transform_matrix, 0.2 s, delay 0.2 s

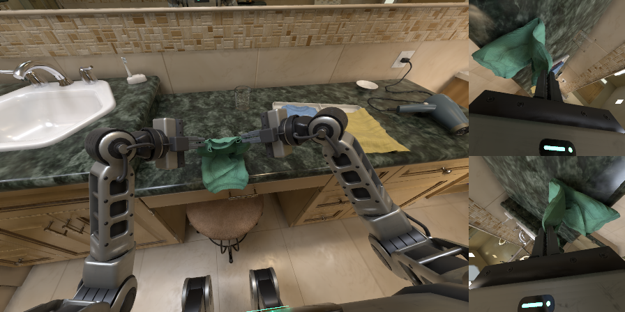R 463 -80 122, 52 66 -55, -64 -12 -75, 4. L 459 54 122, 57 -61 -55, 66 -6 75, 3. Base. Head -6 48. Camera 118 -8 432, 67 -7 -74, -10 -99 0
right matrix: 0.564 -0.645 0.516 0.463 -0.742 -0.123 0.659 -0.080 -0.361 -0.755 -0.548 0.122; gripper: 0.004
left matrix: 0.496 0.656 0.569 0.459 0.787 -0.063 -0.614 0.054 -0.367 0.753 -0.547 0.122; gripper: 0.003
base: 0.000 0.000 0.000
head: -0.104 0.836

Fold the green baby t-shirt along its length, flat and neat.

right matrix: 0.541 -0.691 0.479 0.495 -0.743 -0.125 0.658 -0.078 -0.395 -0.712 -0.581 0.120; gripper: 0.003
left matrix: 0.473 0.701 0.534 0.490 0.785 -0.060 -0.617 0.060 -0.401 0.710 -0.579 0.120
